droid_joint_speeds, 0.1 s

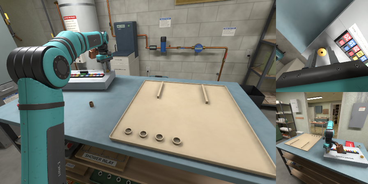R joints -36 23 69 0 87 -56, 733 481 964, 0 0 -100, -100 -3 0, 36. Base. Camera 191 -280 1268, 66 57 -49, 63 -78 -6

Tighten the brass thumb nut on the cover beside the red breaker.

[0.00, 0.00, 0.01, 0.03, -0.01, -2.06, 0.68, 0.000, 0.000, 0.00]
